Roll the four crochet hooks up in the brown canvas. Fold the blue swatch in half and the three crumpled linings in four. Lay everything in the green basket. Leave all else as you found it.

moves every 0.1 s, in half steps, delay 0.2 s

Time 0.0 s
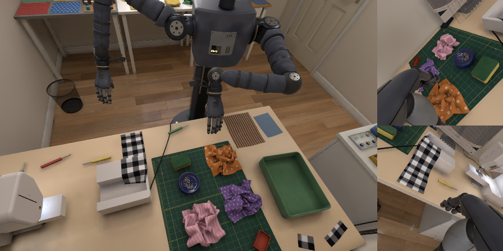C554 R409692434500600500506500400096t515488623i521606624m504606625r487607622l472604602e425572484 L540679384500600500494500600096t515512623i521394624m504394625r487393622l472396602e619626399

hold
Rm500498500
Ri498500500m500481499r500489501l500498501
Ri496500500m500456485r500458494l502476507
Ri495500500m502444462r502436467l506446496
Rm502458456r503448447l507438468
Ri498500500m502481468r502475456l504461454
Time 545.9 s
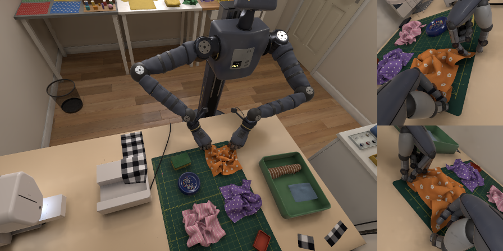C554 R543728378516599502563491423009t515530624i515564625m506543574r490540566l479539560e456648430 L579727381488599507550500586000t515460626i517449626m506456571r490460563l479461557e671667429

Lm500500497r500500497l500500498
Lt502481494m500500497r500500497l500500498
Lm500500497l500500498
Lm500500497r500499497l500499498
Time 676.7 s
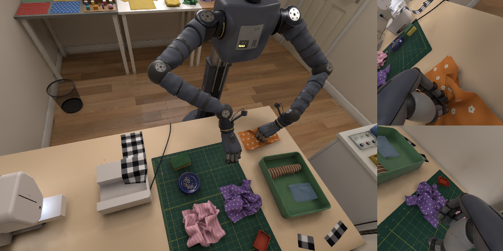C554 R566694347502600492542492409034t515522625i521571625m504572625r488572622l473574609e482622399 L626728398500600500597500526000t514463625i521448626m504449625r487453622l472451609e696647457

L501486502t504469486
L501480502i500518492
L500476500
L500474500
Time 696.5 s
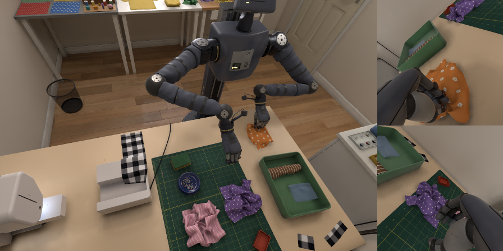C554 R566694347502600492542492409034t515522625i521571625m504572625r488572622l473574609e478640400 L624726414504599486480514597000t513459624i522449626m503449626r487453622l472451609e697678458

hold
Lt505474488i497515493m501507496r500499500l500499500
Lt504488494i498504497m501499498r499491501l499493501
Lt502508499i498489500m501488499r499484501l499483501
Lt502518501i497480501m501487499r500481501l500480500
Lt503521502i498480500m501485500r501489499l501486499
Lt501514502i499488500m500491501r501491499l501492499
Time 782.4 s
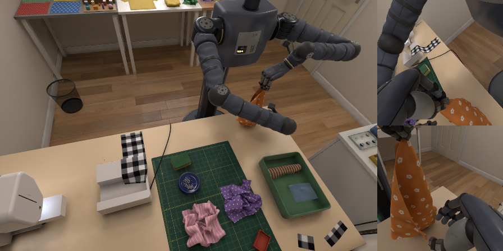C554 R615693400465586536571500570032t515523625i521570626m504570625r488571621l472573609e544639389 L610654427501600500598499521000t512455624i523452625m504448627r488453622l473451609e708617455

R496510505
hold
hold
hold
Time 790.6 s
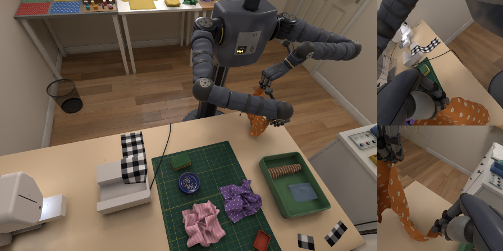C554 R617672388486596524590502543000t510551622i521542623m507558629r488543620l472549609e527626384 L610654427501600500598499521000t512455624i523452625m504448627r488453622l473451609e708616455

R515456476490514494500t510530484
R515456476490512494500
R516456478493512495500
R515460481493512495500
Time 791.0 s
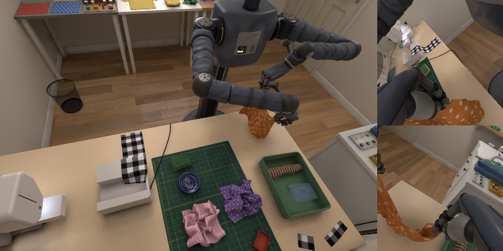C554 R620664383491598519594502534000t508553622i521542622m511559630r488543620l472549609e526622383 L610654427501600500598499521000t512455624i523452625m504448627r488453622l473451609e708616455

R511468483494510497500
R507476487495508498500
R505484493496506497500
R503492496
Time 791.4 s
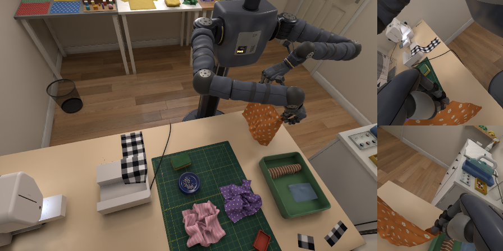C554 R622656379495599515596501527000t508553622i521542622m511559630r488543620l472549609e526617383 L610654427501600500598499521000t512455624i523452625m504448627r488453622l473451609e708616455

hold
hold
hold
hold
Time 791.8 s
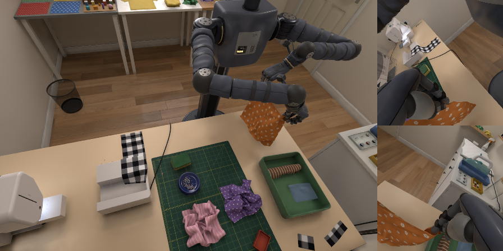C554 R623654378497599514597500525000t508553622i521542622m511559630r488543620l472549609e526616383 L610654427501600500598499521000t512455624i523452625m504448627r488453622l473451609e708616455

hold
hold
hold
hold
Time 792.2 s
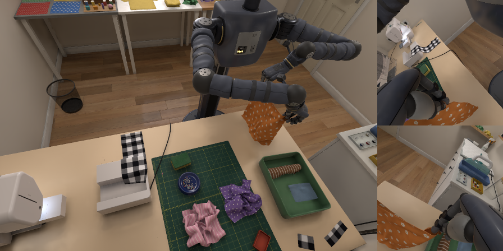C554 R623655378497599514597500525000t508553622i521542622m511559630r488543620l472549609e526616383 L610654427501600500598499521000t512455624i523452625m504448627r488453622l473451609e708616455

hold
hold
hold
hold
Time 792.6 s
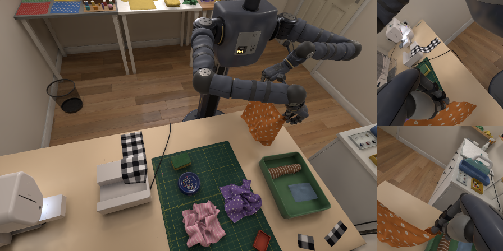C554 R623655378497599514597500525000t508553622i521542622m511559630r488543620l472549609e526616383 L610654427501600500598499521000t512455624i523452625m504448627r488453622l473451609e708616455

hold
hold
L501500502
R511500503 L511500503
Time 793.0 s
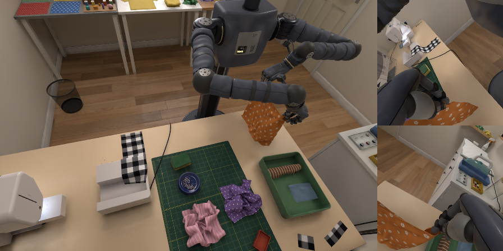C554 R623655378497599514597500525000t508553622i521542622m511559630r488543620l472549609e526616383 L610654427501600500598499521000t512455624i523452625m504448627r488453622l473451609e708616455

R522500507 L522500507
R529500508 L530500509501498502500
R531500508499500498500e521490501 L531500508
R532498510e523494501 L531500508
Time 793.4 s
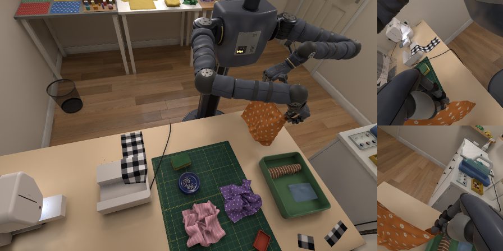C554 R627655379497599514597500525000t508553622i521542622m511559630r488543620l472549609e530616383 L614654428500600500598500522000t512455624i523452625m504448627r488453622l473451609e711617460

R529498508e528498501 L531500508
R530502509499500498500e526502502 L531500508
R532500510e524500503 L534500509
R534500509499502498500e529500503 L535500511
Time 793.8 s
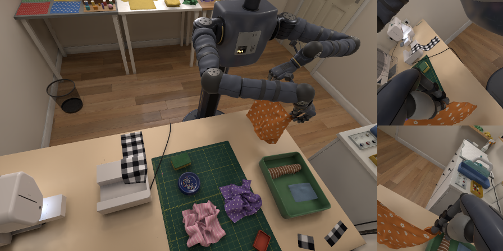C554 R633655381498599513597499525000t508553622i521542622m511559630r488543620l472549609e535615383 L621654430500600500598500522000t512455624i523452625m504448627r488453622l473451609e714617469

R536500508499502498500e527496504 L535502511
R534500509499500498500 L534502509
R534500509499500498500 L534500509
R534502509498500496500 L536500508500498500500
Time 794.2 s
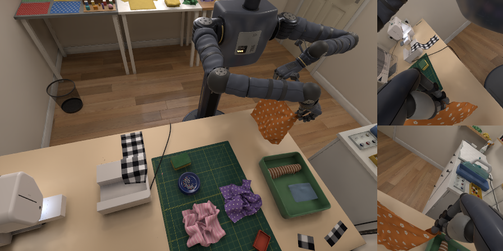C554 R641655383499599513597498525000t508553622i521542622m511559630r488543620l472549609e542615384 L628655432500600500598500522000t512455624i523452625m504448627r488453622l473451609e717617479

R534502509 L536502508
R535502511 L535502511
R533502512499500498500 L534502509
R532502510 L534502509
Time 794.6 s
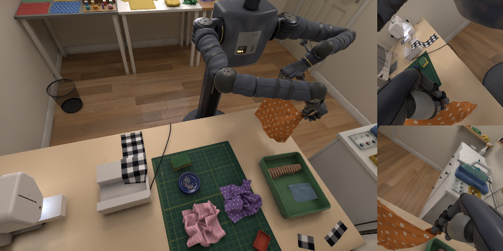C554 R649655385500599512597497525000t508553622i521542622m511559630r488543620l472549609e549615385 L636655434500600500597500523000t512455624i523452625m504448627r488453622l473451609e719616489

R531502508498502496500 L531502508
R531504508 L531504508
R531506508498500496500 L532506510
R532512510 L534512509
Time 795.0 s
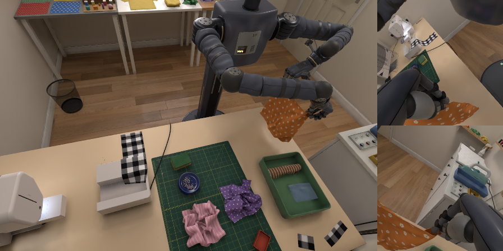C554 R656656386502599511597495524000t508553622i521541622m511559630r488543620l472549609e555616387 L643655436500600500597500523000t512455624i523452625m504448627r488453622l473451609e719616497

R532522510499500498500 L534522509
R531530508499500498500e529510512 L530530509
R526534507 L526532507
R515532503498500496500 L515532503
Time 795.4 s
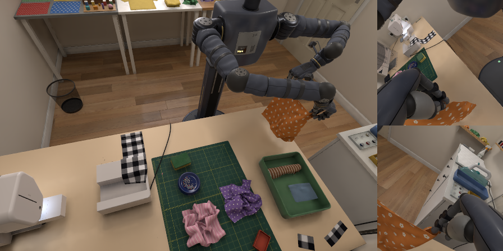C554 R662659388503599511597494525000t508553622i521541622m511559630r488543620l472549609e560617389 L650659438500600500597500523000t512455624i523452625m504448627r488453622l473451609e719615503

R503532501 L503532501501500497500
R489532497 L490534498
R482534496499502498500 L482534496500500496500
R477534494 L477534494
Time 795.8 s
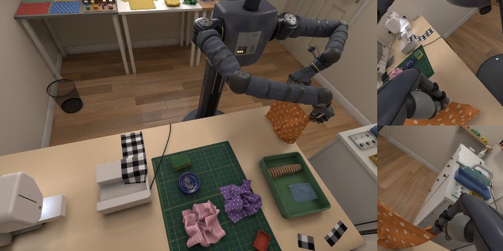C554 R664667389504599510597493525000t508553622i521541622m511559630r488543620l472549609e562622390 L652667438501600500597499523000t512455624i523452625m504448627r488453622l473451609e719617506

R471534492499500498500 L471534492501500497500e502508465
R469534492 L466534491501498497500
R466536491499500498500 L465534489500498496500
R466536491 L467534492
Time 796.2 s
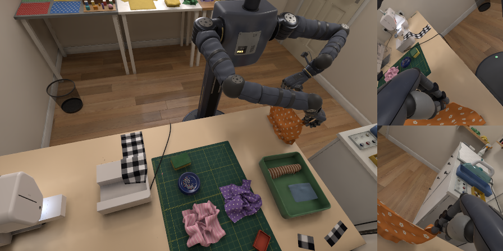C554 R659675387506599509597492524000t508553622i521541622m511559630r488543620l472549609e555626389 L646675436503600501597496523000t512455624i523452625m504448627r488453622l473451609e719619499

R467534492 L469534492501500497500
R469534493i498488493e470514495 L469534493
R471534492499500498500e470512495 L469532493499500498500
R471532492 L471532492
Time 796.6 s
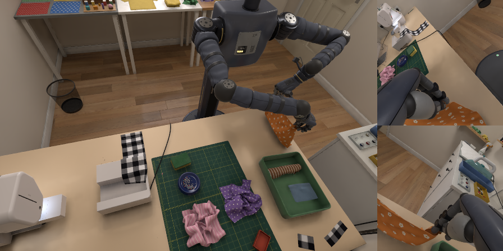C554 R652682385506599509597492524000t508553622i520541622m511559630r488543620l472549609e548631387 L639682435506600501597494524000t512455624i523452625m504448627r488453622l473451609e718624490

R469532492 L469532492
R469530492 L469532492501500497500
R469532492 L469530492
R469530492499500498500 L469530492
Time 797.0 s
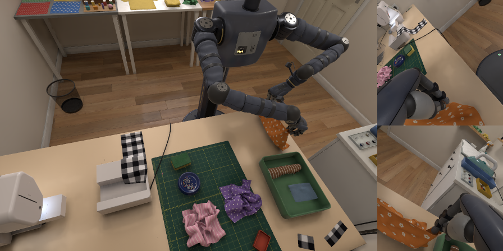C554 R645689384507599508597491524000t508553622i520541622m511559630r488543620l472549609e542634387 L633689433507600502597493523000t512455624i523452625m504448627r488453622l473451609e716629482

R469530492 L469530492
R469530492 L469530493
R469530493 L469530492499500498500
R469530492 L469530492
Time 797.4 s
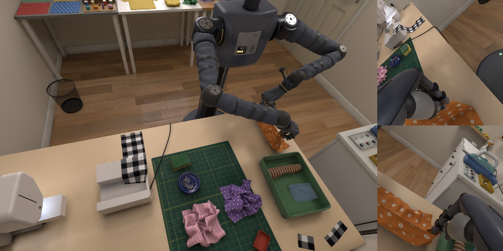C554 R639696382508599508597490524000t508553622i520541622m511559630r488543620l472549609e536639387 L626696431507600502597492523000t512455624i523452625m504448627r488453622l473451609e713635474

R469530492499500498500 L470530491
R469530492 L471528492
R471528492e477510503 L471528492501500497500
R471528492e479508504 L469528493
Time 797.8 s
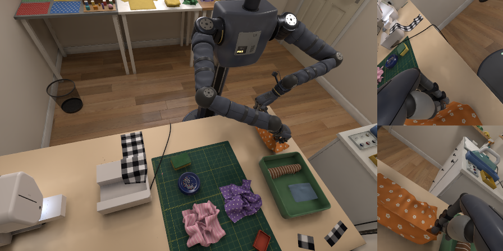C554 R632703380509599507596490524000t508553622i520541622m511559630r488543620l472549609e530642388 L620702429508600502597492523000t512455624i523452625m504448627r488453622l473451609e709641468

R471528492e479510504 L471528492
R471528492 L472528494
R472528494 L472528494
R474526493497500499500 L474526493
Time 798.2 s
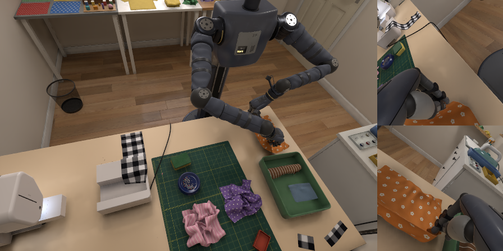C554 R626709379509599508596490524000t508553622i520541622m511559630r488543620l472549609e526645389 L613709428510600502597490523000t512455624i523452625m504448627r488453622l473451609e704646462

R473524491 L474524493
R474524493 L474524493499500498500
R476524492 L474524493
R477522494 L476522492
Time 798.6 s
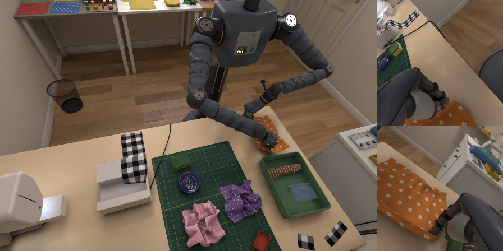C554 R620714377509599506596490525000t508553622i520541622m511559630r488543620l472549609e521648391 L608714426510599502597490523000t512455624i523452625m504448627r488453622l473451609e699651459

R477522494 L477520494
R477520494 L478520496
R477518494 L479518495
R479516495 L478516493
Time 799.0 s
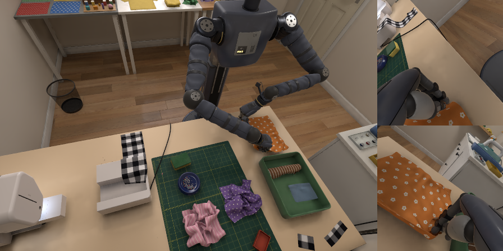C554 R616719376509599506596490524000t508553622i520541622m511559630r488543620l472549609e519650392 L603718425510599502597489523000t512455624i523452625m504448627r488453622l473451609e696654456

R479516495 L479516495e481508485
R479516495 L480516497
R481514494 L481514494500500500500
R484512495 L482512496
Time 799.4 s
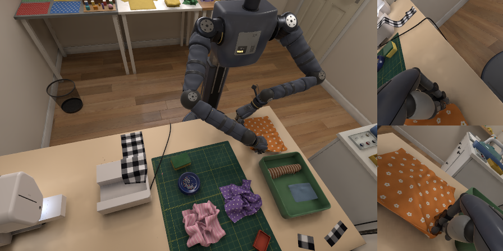C554 R610723375509599506596490524000t508553622i520541622m511559630r488543620l472549609e516652394 L598722424510599502597490523000t512455624i523452625m504448627r488453622l473451609e690658453

R485512497 L484512495
R485512497 L485510497
R485510497 L487510498
L493506499
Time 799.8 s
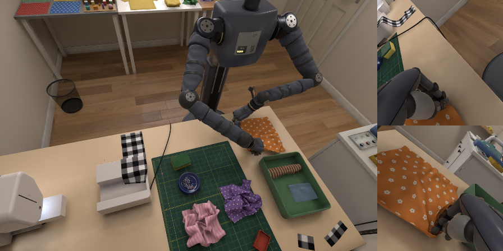C554 R607725374509599506596490524000t508553622i520541622m511559630r488543620l472549609e514653395 L595725423510599502597489523000t512455624i523452625m504448627r488453622l473451609e688659452

hold
hold
hold
hold
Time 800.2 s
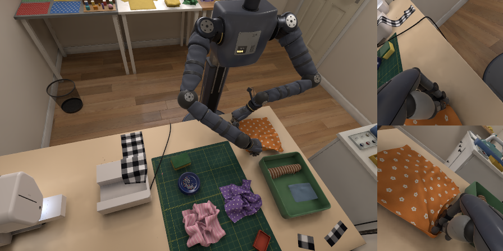C554 R606726374509599506596490524000t508553622i520541622m511559630r488543620l472549609e513653395 L593726423510599502597489523000t512455624i523452625m504448627r488453622l473451609e686661451

hold
R500500500
L502500499
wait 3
Rt510524487i499492495m494482491r500503500l500502500 Lt506478489i497511495m501509495r499498500l499498500
Rt508503498i501507502m494492494r499509501l499507501 Lt504495496i498498499m500498497r499488501l498492501
Rt508483502i501521504m495507495r498524502l499518501 Lt503516500i500481502m500486498r499479500l498479501
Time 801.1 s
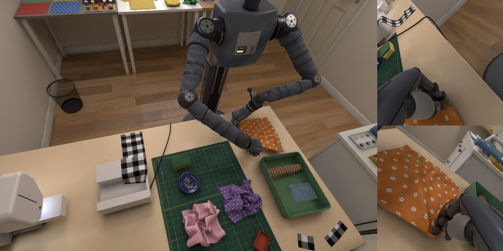C554 R606726374509599506596490524000t508553622i520541622m511559630r488543620l472549609e513653395 L594726423510599502597489523000t512455624i523452625m504448627r488453622l473451609e686661451

Rt507471503i501530504m498510496r499526502l500520500 Lt503523501i500483500m500480500r500477501l500479500
Rt509466503i500528502m498512496 Lt504525502i499478500m500484500r501486499
Rt506472501i499520500m499508499l501507499 Lt501514501i499489499m500492500r501494499l502493499
Rt502490500i500506500m500503500l501505499 Lt500504500i500494500m500499499
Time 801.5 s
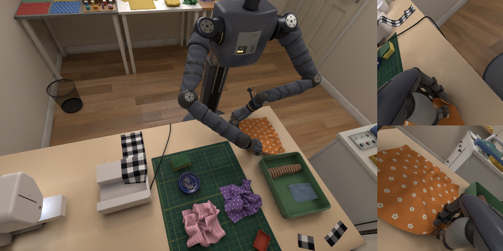C554 R606726374509599506596490524023t513530624i521567625m504569625r487569622l472569610e513653395 L594726423510599502597489523027t515474624i521434625m504429626r487430623l471429610e686660451

Rt499500500i500499500 Lr500499500l501498500
Rt499506500i500501500m500501500r500498500l500500499 Li500501500
Rt500512499i500498500m500499500l500498500 Lt500499500
Rt501518497i500495499m500497499
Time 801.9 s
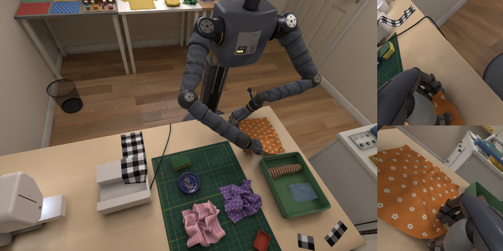C554 R606726374509599506596490524036t515521624i521573625m504572625r487571622l473573609e513653395 L594726423510599502597489523035t515478624i521428625m504428625r488428622l473426610e686660451

Rt501518496i500492499m500496499
Rt501511497m500496499r500498500l500498500
Rt500502500i500498500m500497500r500496500l500497500
R500496500t499496502r500496500l500496500 L500496500
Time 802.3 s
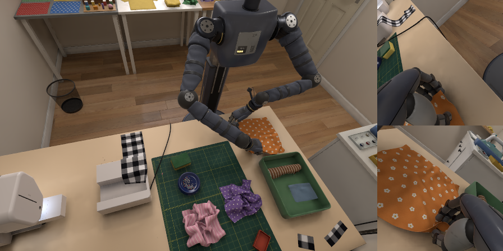C554 R606726374509599506596490524013t516540620i521567624m504569624r487569622l473571609e513653395 L594726423510599502597489523034t515478624i521428625m504428625r488428622l473426610e686660451

R500488500t499494503i500501501r500496500 L500488500
R500478500t499494502i500501501l500497500e494482492 L500476500
R500468500r500498500 L501466502
R503458501498500501500m500499501r500498500l500498500 L505458502
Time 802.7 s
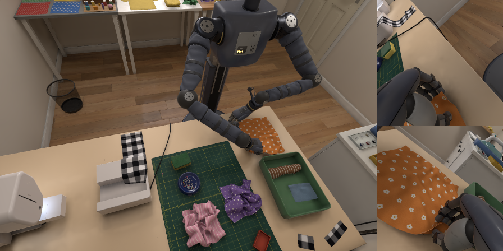C554 R606724374509599506596490524016t515535623i521567625m504567624r487565622l473567609e513653395 L594724423510599502597489523034t515478624i521428625m504428625r488428622l473426610e686660451

R509450504497500504500t500490501i500502500m500503501r500506500l500506500 L514450502500500504500
R520452508497500506500t500490501i500504500m500505501r500508500l500508500 L530454505499498507500
R537458510497500506500t500491501 L547466507497498508500
R549468513497500506500 L557478509
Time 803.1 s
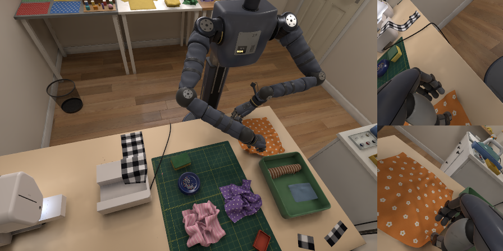C554 R608714374507600504597492524028t515526624i521569625m504569625r487568622l472570609e512646392 L597714423508600502597492524034t515478624i521428625m504428625r488428622l473426610e692655452

R552476513496500505500e545478483 L561486509498500505500
R554482513497500504500 L561490509498498505500
R555486514497500504500 L559492510500498504500
R553492515497500504500 L556496507500500504500
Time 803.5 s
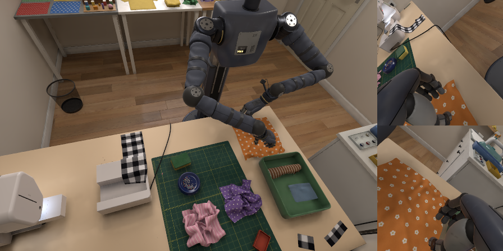C554 R619708376503600502597497525034t515522624i521572625m504571626r487571622l472573609e521642388 L609710425503600500597497525034t515478624i521428625m504428625r488428622l473426610e703649462

R545496513497500504500 L548498506
R536496508 L539498507501500502500
R525498505498500501500 L527498504
R513498504 L516500501
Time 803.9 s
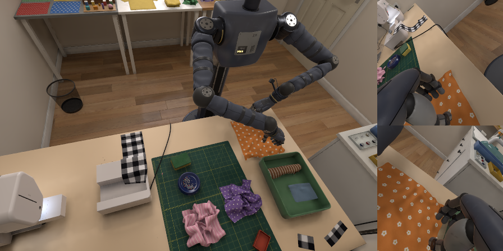C554 R628707379500600501597500525034t515522624i521572625m504572626r487571622l472573609e531641388 L620709426501600500597499525034t515478624i521428625m504428625r488428622l473426610e709643471

L505502502500500500500
hold
R500500500 L500500500
hold
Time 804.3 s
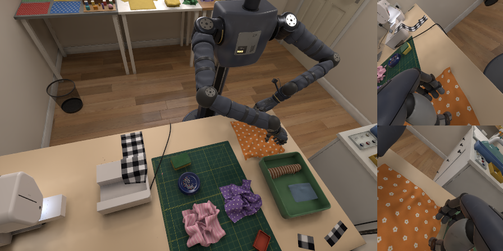C554 R630707379500600500597500525034t515522624i521572625m504572626r487571622l472573609e532641388 L622709426500600500597500525034t515478624i521428625m504428625r488428622l473426610e710642473

hold
R500508500 L498506501
R499518498498502501500 L498516501
R500532496497502499500 L498528501500502500500
R499542494495504498500e507516505 L497536499500504500500
R499554494495506498500e506518508 L495546498500504500500
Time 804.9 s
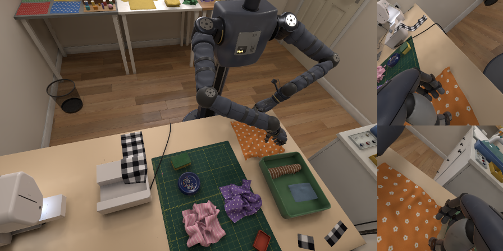C554 R630709379500600499597500524034t515522624i521572625m504572626r487571622l472573609e533643389 L622712427501600500597499525034t515478624i521428625m504428625r488428622l473426610e709644472

R498558492495506498500 L496552500500504500500
R498556492495504498500 L496550500500504500500e488518490
R499548494495504498500 L496542500e490514489
R500534496496504500500 L497530499498502501500
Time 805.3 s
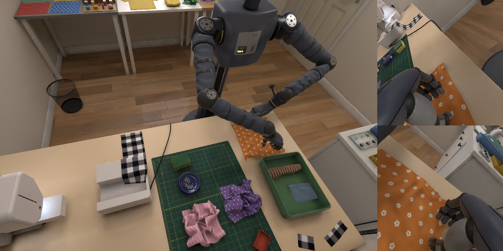C554 R630721377501600496598500520034t515522624i521572625m504572626r487571622l472573609e534648391 L621722426501600500598499522034t515478624i521428625m504428625r488428622l473426610e707648470

R499522498 L498520501
R499510498
R500504500 L500502500
hold
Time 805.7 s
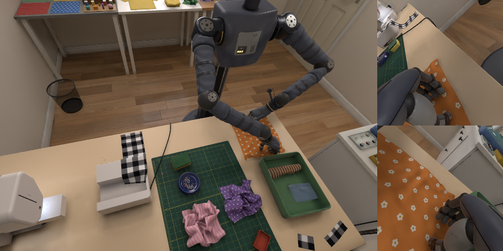C554 R630728376501600493598501518034t515522624i521572625m504572626r487571622l472573609e535650392 L620728426500600500598500520034t515478624i521428625m504428625r488428622l473426610e705650470

L500500500
hold
R500504500 L500504500
R500510500 L500508500
R500510500 L498508501
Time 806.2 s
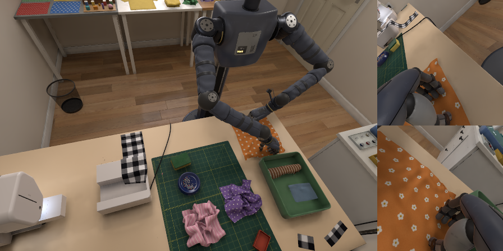C554 R630728376501600493598500519034t515522624i521572625m504572626r487571622l472573609e536650392 L621728426500600500598500520034t515478624i521428625m504428625r488428622l473426610e705650470

R497510499
L500504500
R497508499500500500500 L502506499
hold
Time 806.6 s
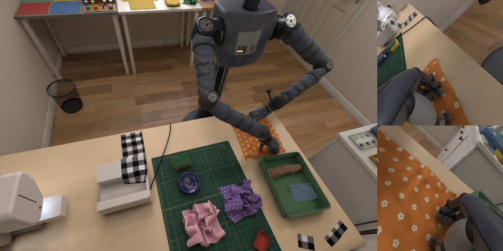C554 R630729376501600493598500518034t515522624i521571625m504571626r487571622l472573609e536651393 L620729426500600499598500520034t515478624i521429625m504429625r488428622l473426610e705650470

hold
Ri501501501
Li500500501
Rt501501500
Lm500500501
R498508501
Rt500505500i500495500m500495500r500495500l500495500 Lt500496500i500505500m500504500r500505500l500503500
Ri500494500 Lt500495500i500506500m500506500l500504500
Rt500505500i500494500m500494500r500494500l500495500 Li500507500r500505500
